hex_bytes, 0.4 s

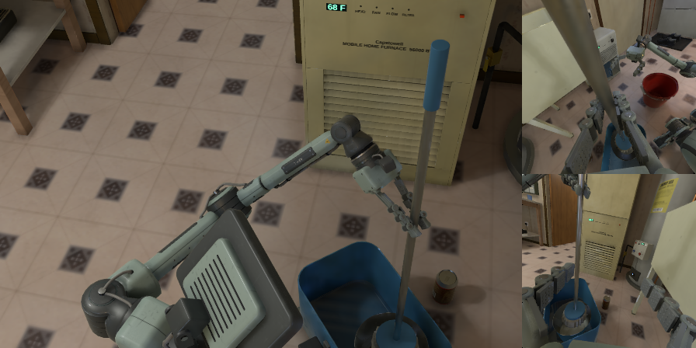R 344 1217 503, 5 7 100, 100 2 -5, 116. L 232 1052 726, 55 56 -62, -75 1 -66, 17. Camera 1898, -7 76 64, 100 9 0

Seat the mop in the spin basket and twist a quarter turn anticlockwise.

8008008008008008000005318049F17F17F880DFFF
